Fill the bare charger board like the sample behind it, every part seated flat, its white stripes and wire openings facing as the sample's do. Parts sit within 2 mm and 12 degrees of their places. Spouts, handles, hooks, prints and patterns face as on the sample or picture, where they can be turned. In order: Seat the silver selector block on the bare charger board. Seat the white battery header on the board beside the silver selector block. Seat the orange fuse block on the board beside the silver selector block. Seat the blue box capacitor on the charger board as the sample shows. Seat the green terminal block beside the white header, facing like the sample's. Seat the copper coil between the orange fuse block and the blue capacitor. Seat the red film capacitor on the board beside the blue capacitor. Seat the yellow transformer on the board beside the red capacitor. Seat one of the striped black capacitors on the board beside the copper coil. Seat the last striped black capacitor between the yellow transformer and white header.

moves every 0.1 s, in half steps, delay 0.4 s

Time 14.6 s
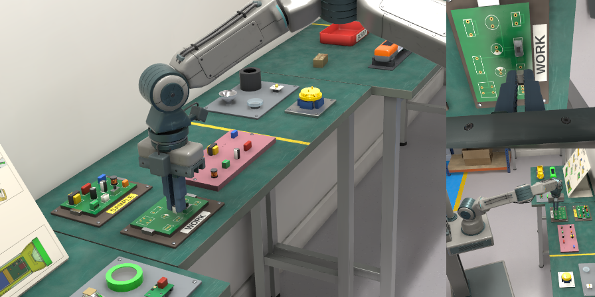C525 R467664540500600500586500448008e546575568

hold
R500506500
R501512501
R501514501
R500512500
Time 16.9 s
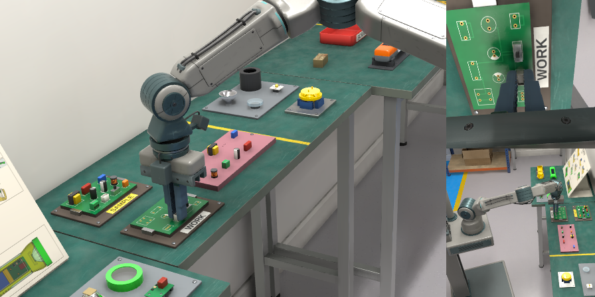C525 R468668540500600500586500448008e545577569

hold
hold
R500486500
R501472501
R501462504
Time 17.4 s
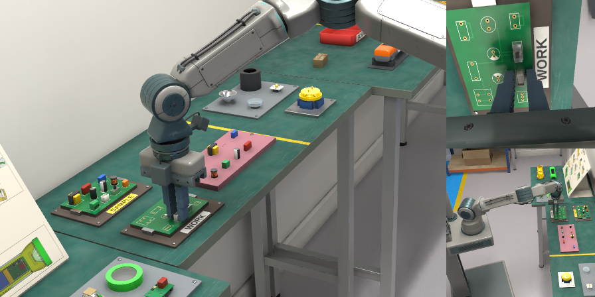C525 R468669540500600500586500448014e545577569

R503464513500500500507
R504472531
R508484552
R512496577
R515500593
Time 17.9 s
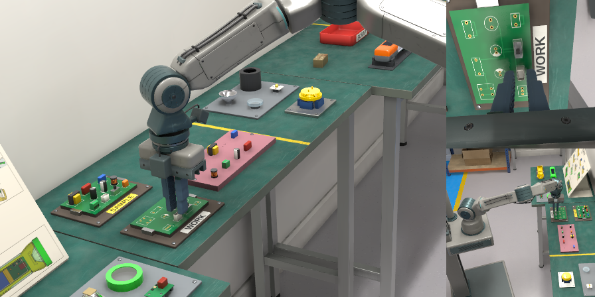C525 R468664540500600500586500448014e546575569

R518500602e530504534
R516500603
R515500602
R515500602
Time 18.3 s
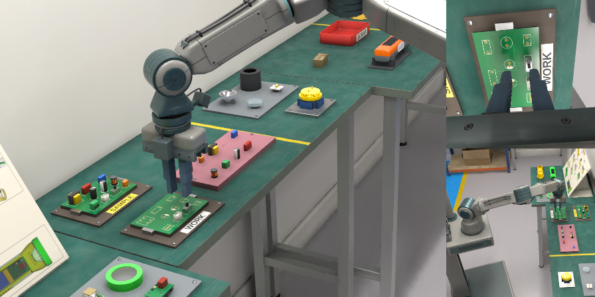C525 R469660549500600500586500448021e550573573

R515498602
R516500600501500499500
R516502590
R514504576
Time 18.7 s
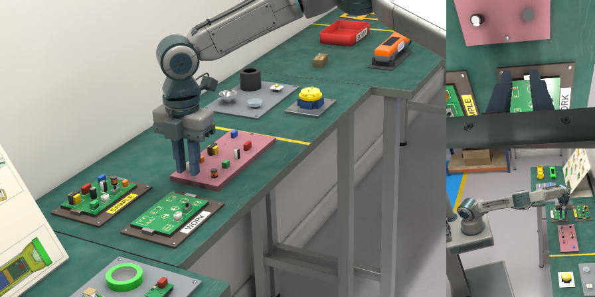C525 R472660570500600500586500448021e557575580

R508508552
R504512531
R501508513
hold
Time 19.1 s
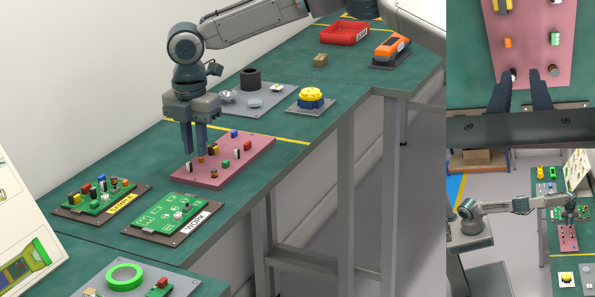C525 R475660590500600500586500448021e561579585

hold
R501514499
R501526499
R503532500
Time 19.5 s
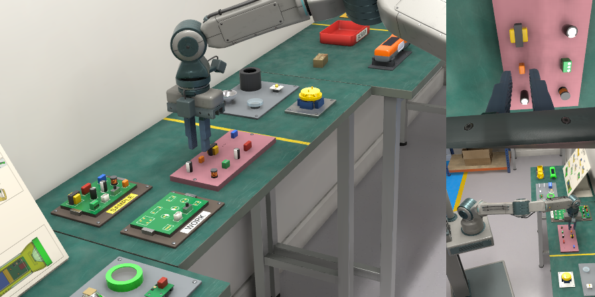C525 R476662598500600500586500448021e561582587

R500526500
R500518500
R500512500500500500479
hold
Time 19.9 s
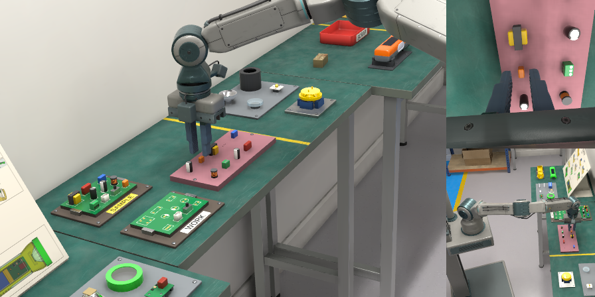C525 R476666598500600500586500448021e561583587

R501504499
hold
hold
hold
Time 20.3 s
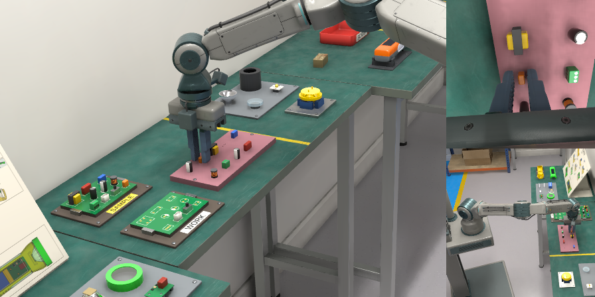C525 R476669598500600500586500448008e561585588

hold
R500490500
R500476500
R499462496
R499460487
R499466469e502466490
